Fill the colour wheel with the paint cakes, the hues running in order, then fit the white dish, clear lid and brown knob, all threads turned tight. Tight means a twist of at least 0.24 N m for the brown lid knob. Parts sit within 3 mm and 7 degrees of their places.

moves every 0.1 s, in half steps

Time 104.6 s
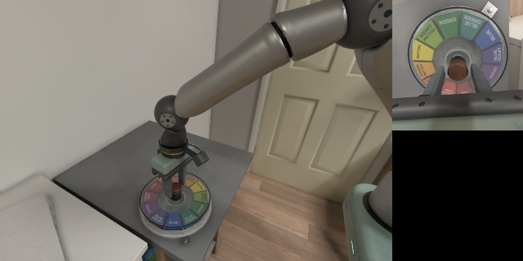C531 R491603346500600500441500420046e566495335

R502500499500392500500
R500500500500392500500
R500500500500394500500
R499500498500392500500
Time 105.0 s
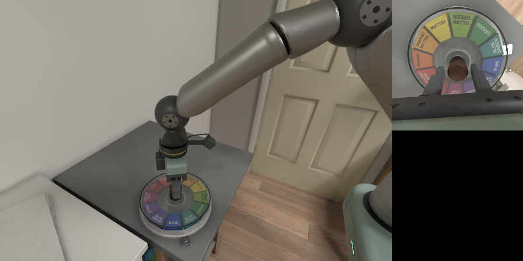C531 R491603346500600500529500404046e567495343

R500500500500392500500
R500500500500394500500
R502500499500392500500
R500500500500392500500
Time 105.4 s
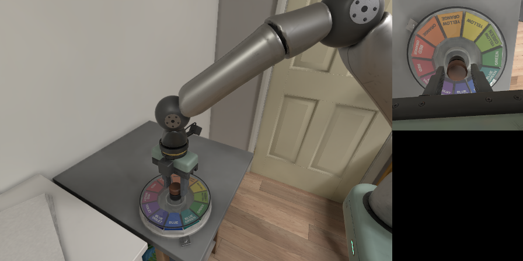C531 R491603346500600500590500457046e568497350

R501500502500392500500
R500500500500392500500
R500500500500392500500
R500500500500392500500
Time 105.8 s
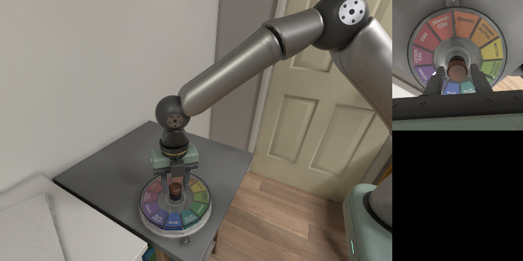C531 R491603346500600500593500538046e569499357

R500500500500394500500
R500502500500394500500
R500500500500404500500
R500500500500422500500
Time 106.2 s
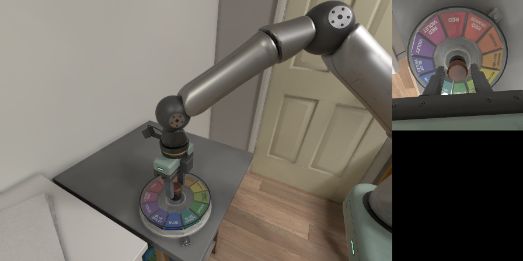C531 R491603346500600500541500591046e569502365

R500500500500450500500
R501500502500480500500
R500500500
hold
hold
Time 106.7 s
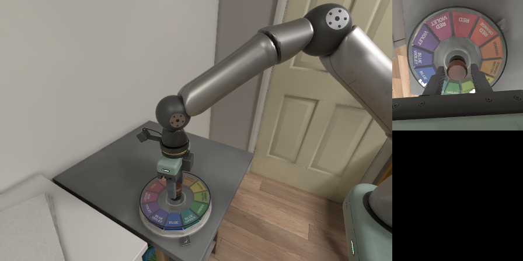C531 R491603346500600500527500596046e570503367

hold
hold
R500502500
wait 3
R500500500500498500483
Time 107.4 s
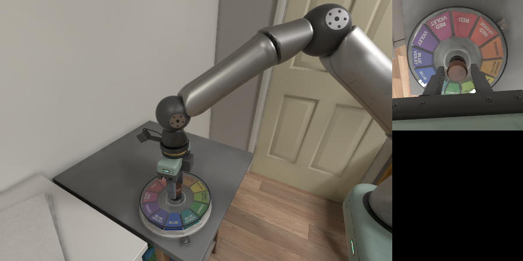C531 R491603346500600500527500596046e569503367

hold
hold
R500500500
R500500500500516500500
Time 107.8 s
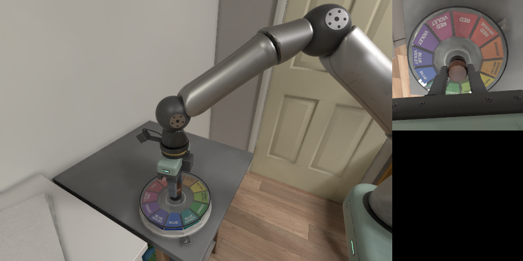C531 R491603346500600500526500597034e569503367

R500500500500544500493
R500500500500572500500
R500500500500594500504
R500500500500606500500
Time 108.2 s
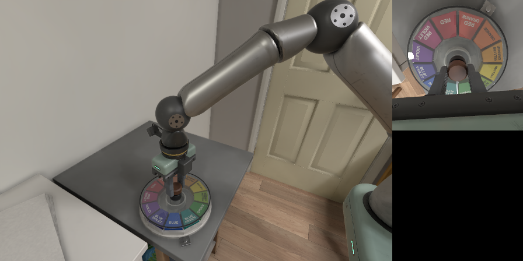C531 R491603346500600500570500572034e569501362

R500500500500612500500
R500500500500612500500
R500500500500612500500
R500500500500612500500
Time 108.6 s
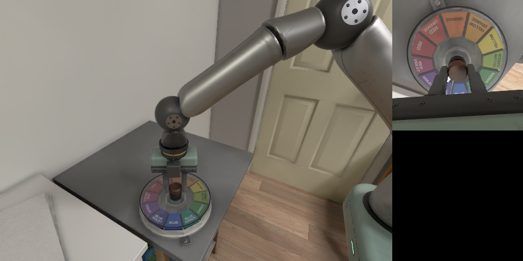C531 R491603346500600500600500494034e568498354

R500500500500612500500
R500500500500610500500
R500500500500610500500
R500500500500612500500
